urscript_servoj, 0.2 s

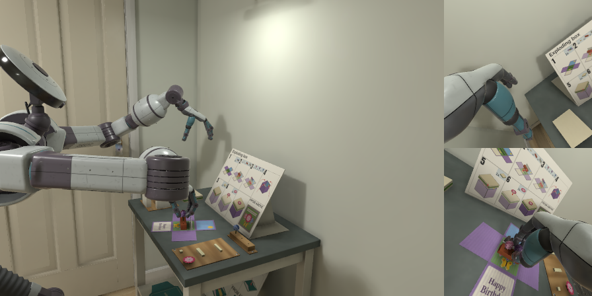R joints 124 32 -101 124 46 -95 104, 657 -23 858, 4 -9 -100, 98 -20 6, 13, tips 21 40 153, 34 73 155, 9 75 154. L joints 107 54 -46 95 62 -90 30, 834 370 1098, 0 0 -100, -100 0 0, 119, tips 22 14 152, 30 -130 154, 6 -130 154. Torso joints 346. Base. Camera 351 -1244 1400, 35 91 -21, 93 -36 2
servoj([2.1558, 0.5619, -1.7622, 2.1646, 0.8081, -1.6650, 1.8091]) # right
rq_move(226) # right
set_thumb([0.021, 0.040, 0.153]) # right
set_index([0.034, 0.073, 0.155]) # right
set_middle([0.009, 0.075, 0.154]) # right
servoj([1.8762, 0.9358, -0.8057, 1.6527, 1.0775, -1.5680, 0.5157]) # left
rq_move(0) # left
set_thumb([0.022, 0.014, 0.152]) # left
set_index([0.030, -0.130, 0.154]) # left
set_middle([0.006, -0.130, 0.154]) # left
set_torso([0.346])
set_base([0.000, 0.000, 0.0000])

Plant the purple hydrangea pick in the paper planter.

servoj([2.1520, 0.5619, -1.7641, 2.1638, 0.8031, -1.6639, 1.8107]) # right
rq_move(255) # right
set_thumb([0.022, 0.047, 0.151]) # right
set_index([0.033, 0.068, 0.154]) # right
set_middle([0.009, 0.073, 0.154]) # right
set_base([0.000, 0.000, -0.0002])
